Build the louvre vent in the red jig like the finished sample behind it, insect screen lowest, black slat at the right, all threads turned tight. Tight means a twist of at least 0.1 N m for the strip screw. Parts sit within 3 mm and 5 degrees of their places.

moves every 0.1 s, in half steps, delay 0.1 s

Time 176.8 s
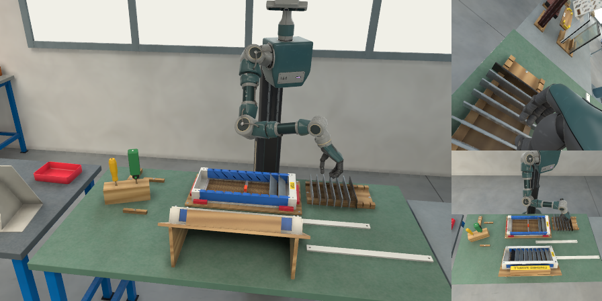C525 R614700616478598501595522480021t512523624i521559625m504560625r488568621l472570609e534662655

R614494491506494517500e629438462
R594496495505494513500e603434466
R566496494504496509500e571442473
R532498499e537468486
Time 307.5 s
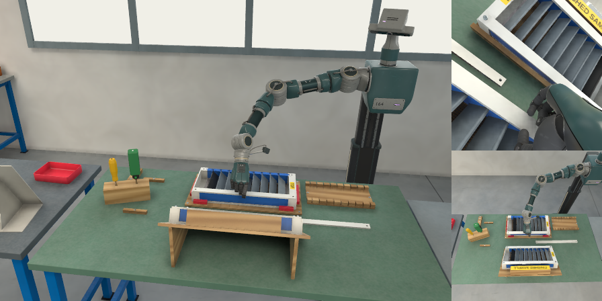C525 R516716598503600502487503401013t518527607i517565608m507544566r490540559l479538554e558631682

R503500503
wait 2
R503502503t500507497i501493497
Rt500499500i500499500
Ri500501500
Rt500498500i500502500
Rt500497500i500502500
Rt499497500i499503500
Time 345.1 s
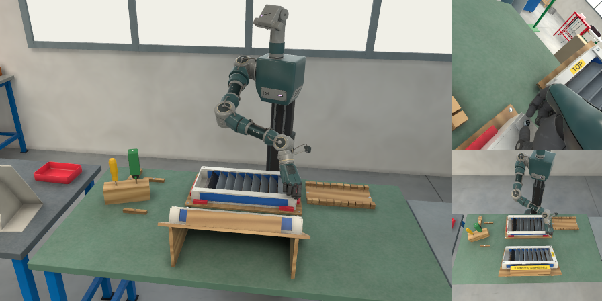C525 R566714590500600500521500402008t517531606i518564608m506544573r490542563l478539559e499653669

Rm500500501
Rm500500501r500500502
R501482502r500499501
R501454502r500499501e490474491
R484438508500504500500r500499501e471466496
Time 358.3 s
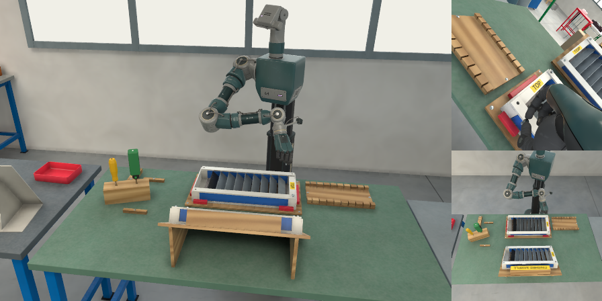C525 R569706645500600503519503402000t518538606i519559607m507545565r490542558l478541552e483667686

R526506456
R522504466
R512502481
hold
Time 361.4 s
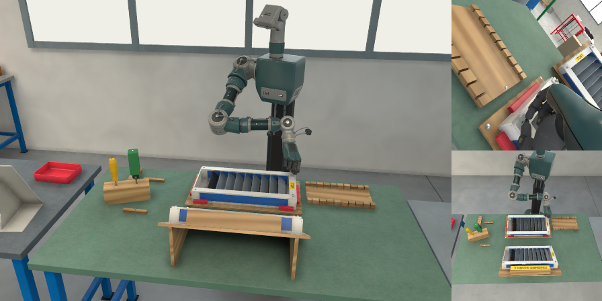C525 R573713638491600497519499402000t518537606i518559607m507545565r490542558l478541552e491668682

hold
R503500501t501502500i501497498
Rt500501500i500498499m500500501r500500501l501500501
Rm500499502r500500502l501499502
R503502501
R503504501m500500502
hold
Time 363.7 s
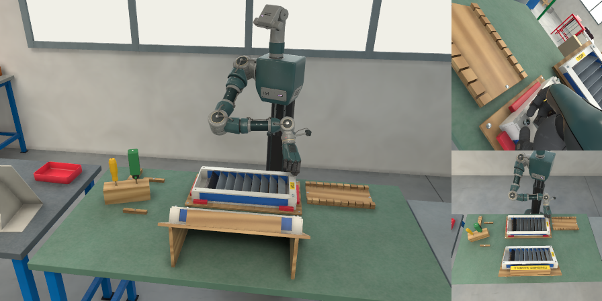C525 R573714638491600497519499402008t517531606i518564608m507543574r490542564l478539559e491668682

R496444501
R469436503500504500500r500499501e472470493
R436452505500510500500r500499501e446472510
R408472505500516500500e426480532
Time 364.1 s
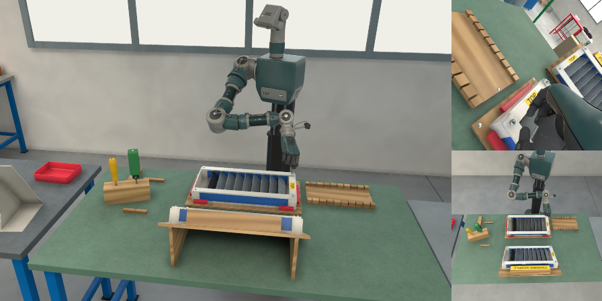C525 R567703638491600497516499401008t517530606i518564608m507543574r490540566l478539559e486663681

R393492506499518498500e419488552
R390502507499520498500e416488561
R390504507499520498500e420486566
R391502507500518500500e423482569
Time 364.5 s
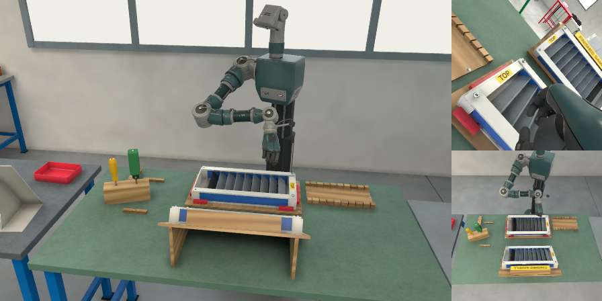C525 R544703639492600498503498400008t517530606i518564608m507543574r490540566l478539559e469661693

R391504507500518500500e429478573
R391504507500520500500e434476576
R390504507500520500500e440474578
R391504507499518498500e447472580
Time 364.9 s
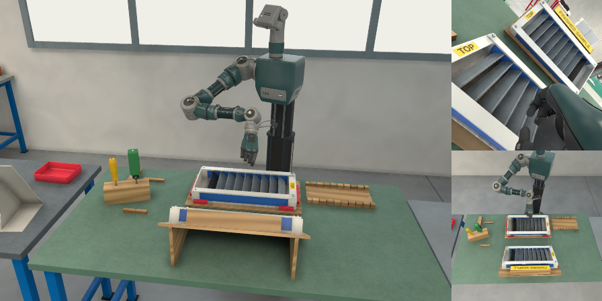C525 R521703641492600499489498401008t517530606i518564608m507543574r490540566l478539559e455656708

R391502505499518498500e452470578
R389504505499520498500e460470577
R389506505500520500500e465470573
R391508507500520500500
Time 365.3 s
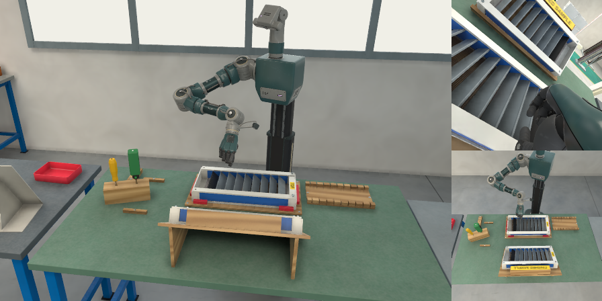C525 R498704642494600499476498403008t517530606i518564608m507543574r490540566l478539559e447650724

R391508507499520498500
R391508507499520498500
R390510509500520500500
R391512507500520500500
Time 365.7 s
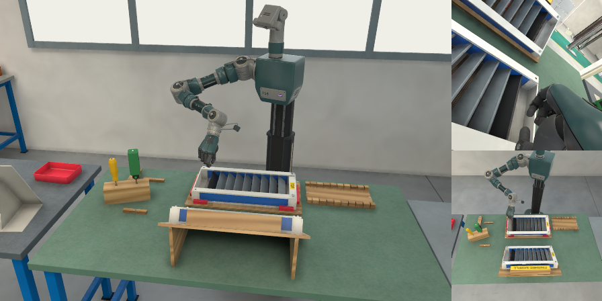C525 R475706643495600500462498407008t517530606i518564608m507543574r490540566l478539559e443645736

R391512507499520498500e491476540
R391512507499520498500e491474533
R390510507499520498500
R391512507500520500500
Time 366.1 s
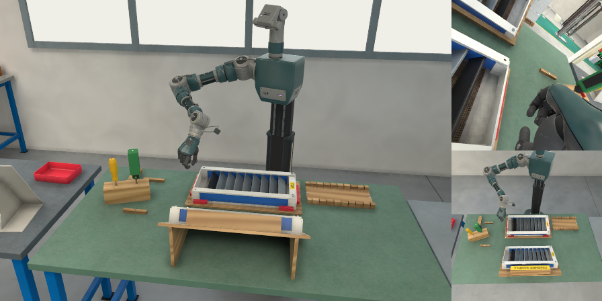C525 R452709644497600501450499414008t517530606i518564608m507543574r490540566l478539560e441641743

R391514507500520500500
R391516507500520500500
R391516507497520499500
R391516507497520499500
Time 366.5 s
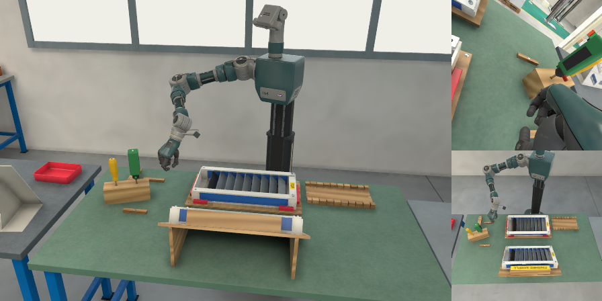C525 R429712646498600501438499422008t517530606i518564608m507543574r490540566l478539560e441640745

R391518507500520500500
R393518504500520500500e500500478
R393516504500520500500
R393516506498520501500
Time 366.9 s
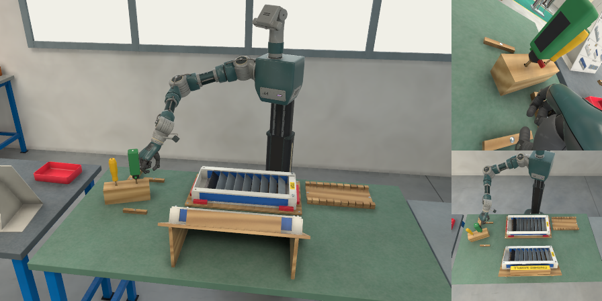C525 R406716647499600501427500431008t517530606i518564608m507543574r490540566l478539560e441641741

R400516506498518501500
R419512507500514500500
R444506504500510500500
R475502501
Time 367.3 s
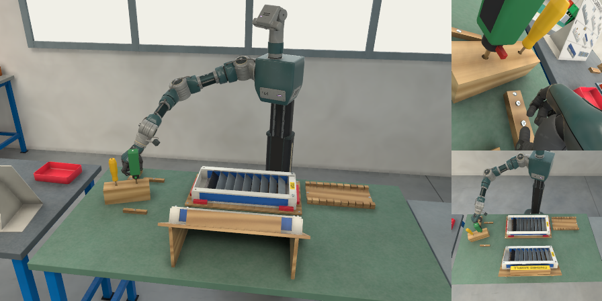C525 R388719648501600501421501439008t517530606i518564608m507543574r490540566l478539560e442643734

R494500500
R503498501499502503500
hold
hold
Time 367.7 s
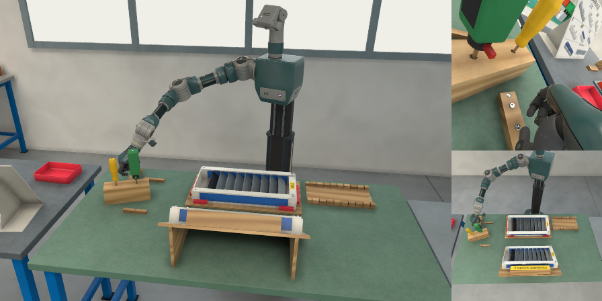C525 R387719647500600500420500440008t517530606i518564608m507543574r490540566l478539560e443644733

R505516502
R507534502
R507538502
R504524500500500500500
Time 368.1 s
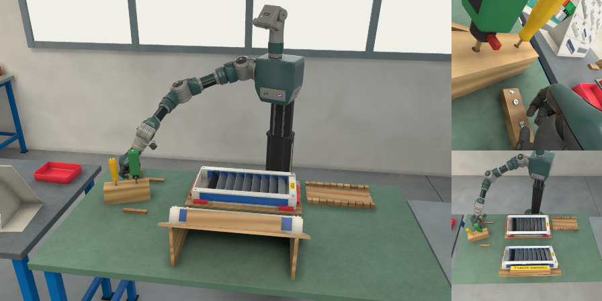C525 R387725647500600500420500440008t517530606i518564608m507543574r490540566l478539560e444646731

R503512501
R504502500
Ri500500501
hold
hold
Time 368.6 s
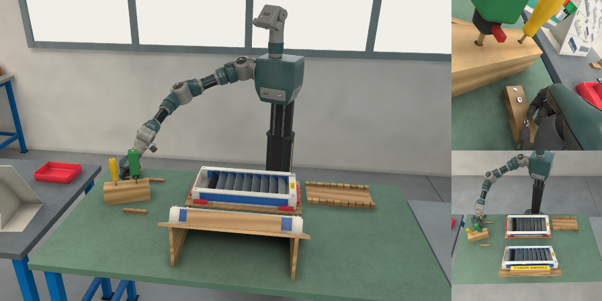C525 R387726648500600500420500440008t517530606i518563607m507543574r490540566l478539560e444647731

R504502500
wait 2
Rt500505500i500496501
hold
R505504502i500496500
R505504502i500495500
Rt500501500i500500501
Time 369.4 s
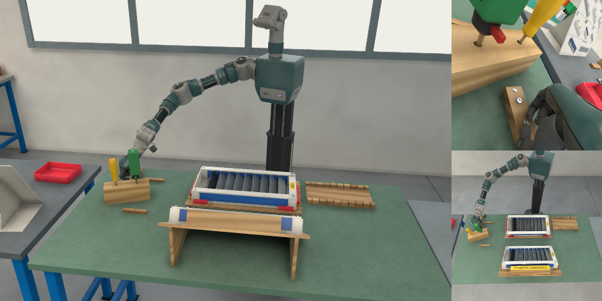C525 R387726647500600500420499440002t517535606i518560607m507543574r490540566l478539560e444647730

Rt500501500
Rt500502500i500502500
Rt500503500
Rt500498500i500500501
Rt500500499i500497500m500500499r500500499l501500499
Rt500501498i500496499m500500497r500500497l501500497
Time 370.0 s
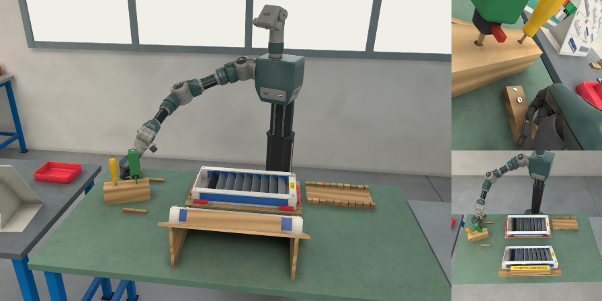C525 R387726647500600500420500440000t517536606i518559607m507543574r490540566l479539559e444647730

hold
Rm500500497r500500497
Rm500500497r500500497l500500498
Rm500500497l500500498
Rm500500497r500500497l500501498
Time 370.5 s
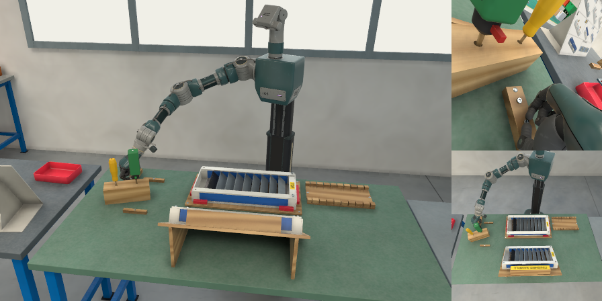C525 R387726647500600500420500440000t517536605i518558607m507543569r490540562l479539556e444647730

Rm500500497l500501498
Rm500500497r500501498l500501498
Rm500501498l500501498
Rt501502500r500501499
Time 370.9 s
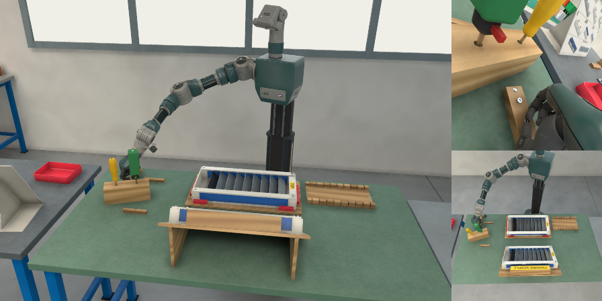C525 R387726647500600500420500440000t517536605i518558607m507544565r490541559l478541553e444647730

Rm500501499r500501499
R505498502
R505490502r499501499
R505482502
R504476500
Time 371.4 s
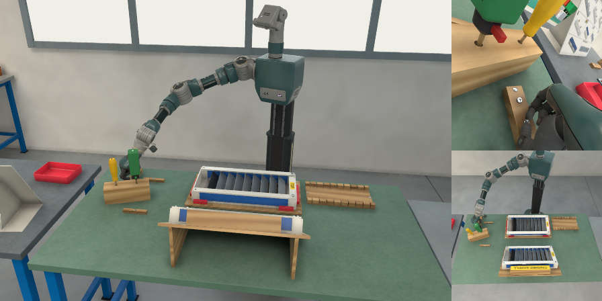C525 R387726648500600500420500440000t518536606i518558607m507545564r490542558l478541552e444646731

R511466500500498500500t500503499i501497499e492478507
R522450496500496500500r500501500e490474514
R547448489500492500500e491476521
R580462479500486500500
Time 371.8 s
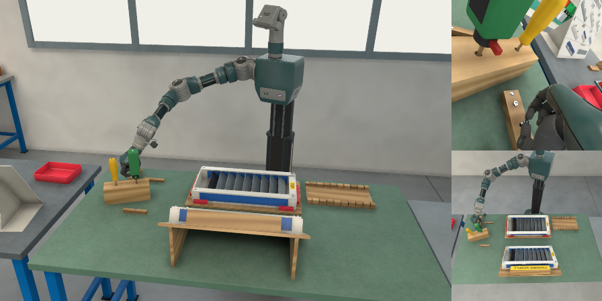C525 R390718647500600500421500439000t518536606i519558607m507545564r490542557l478541552e442642735

R601476473500482500500
R608480468500480500500
R606480464502480499500
R602482458502480499500
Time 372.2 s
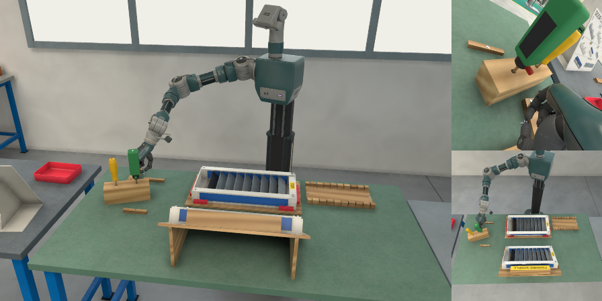C525 R409713641499600500429500429000t518536606i519558607m507545564r490543557l478541552e441641737

R598484448499480498500e503500467
R596486443499480498500
R592484438500480500500
R591486436500480500500
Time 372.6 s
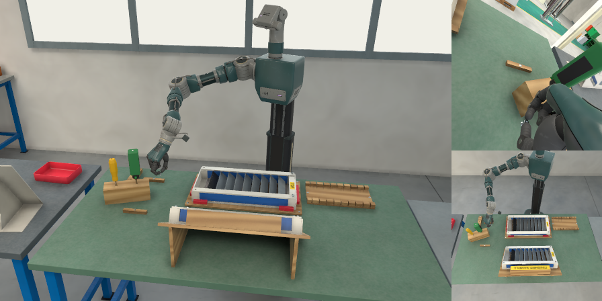C525 R429710630500600500440500420000t518536606i519558607m507545564r490543557l478541552e443642730

R589486435500480500500
R589486435500482500500
R588486433500482500500e520502433
R586486434500482500500
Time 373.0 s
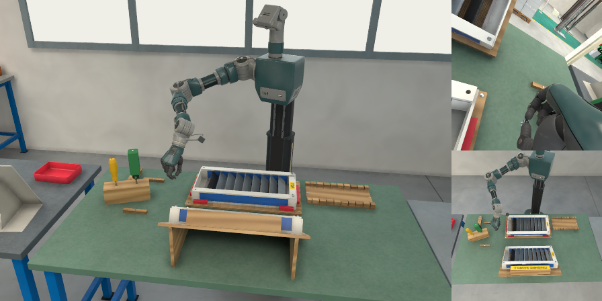C525 R447707616500600500451500413000t518536606i519558607m507545564r490543557l478541552e446644717

R574488442500484500500
R557492459500488500500
R536494476
R515496490498498501500
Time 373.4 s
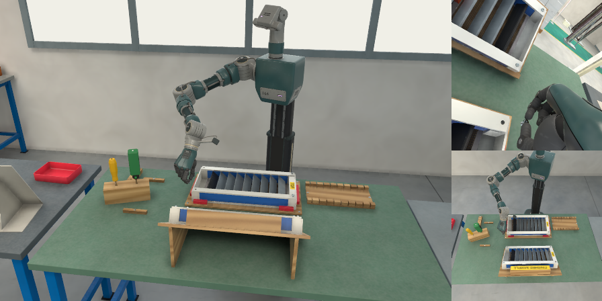C525 R460705606500600501460501408000t518536606i519558607m507545564r490543558l478541552e450644708

hold
hold
hold
R514510503
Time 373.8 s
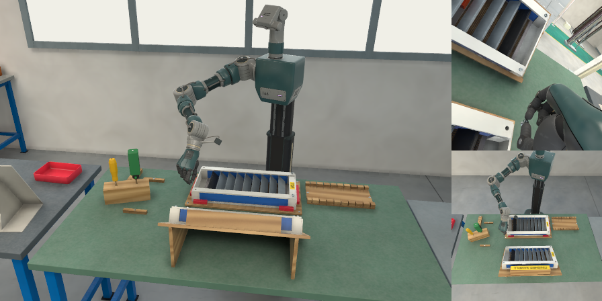C525 R461705605500600500460500408000t518536606i519558607m507545564r490543557l478541552e450644708

R521522505
R524530506
R519526506
R512520504
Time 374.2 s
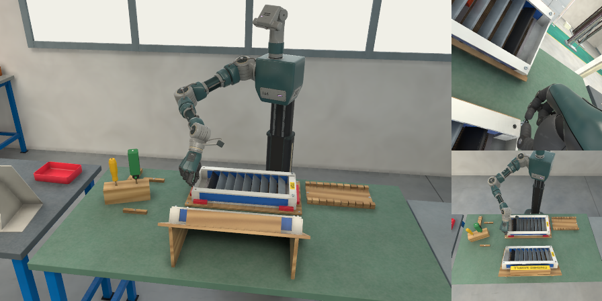C525 R464710606500600500461500408000t518536606i519558607m507545564r490543557l478541552e451647708

R504512500
R500506500
hold
hold
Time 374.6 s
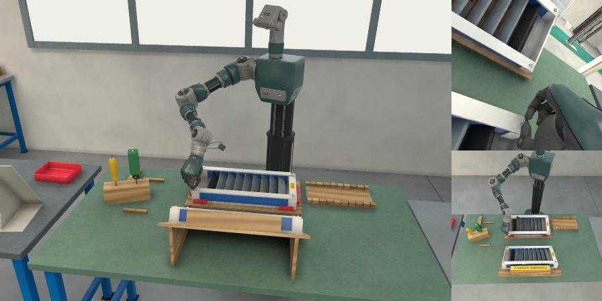C525 R465712606500600500460500408000t518536606i519558607m507545564r490543557l478541552e452648707

hold
hold
R503498501
hold
hold
R500500500
R500502500
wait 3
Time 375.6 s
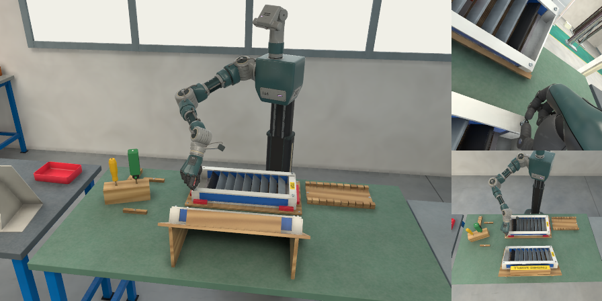C525 R464713606500600500460500408000t518536606i519558607m507545564r490543557l478541552e452648707

R503502501
R503504501
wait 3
R503500501
R503502501
hold
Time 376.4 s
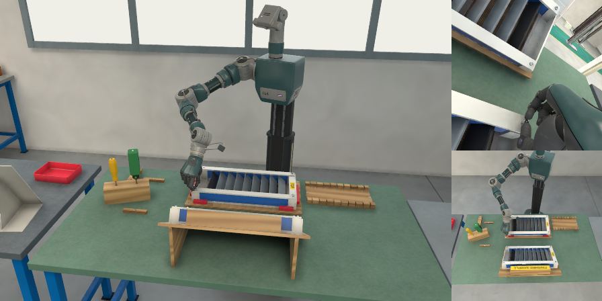C525 R464713606500600500460500408000t518536606i519558607m507545564r490543557l478541552e452649707

R503502501
hold
R502502499
Rt500503499
Rt500501500i500499500
Rt500499500i500501500
Ri500502500
Rt500498500i500503500
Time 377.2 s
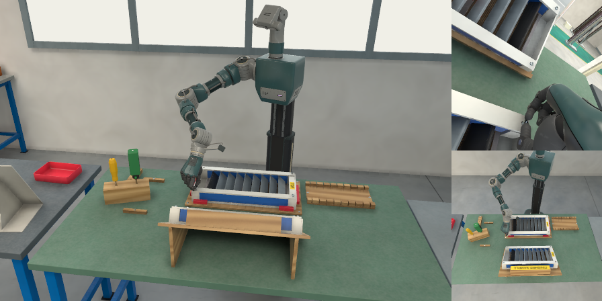C525 R464714606500600500460500408001t518535606i519557607m507545564r490543557l478541552e452649707

Rt500497501i500503500
Rt500496501i500503500
Rt500496500
Rt500499500i499502500m500499503r500500502l500500502
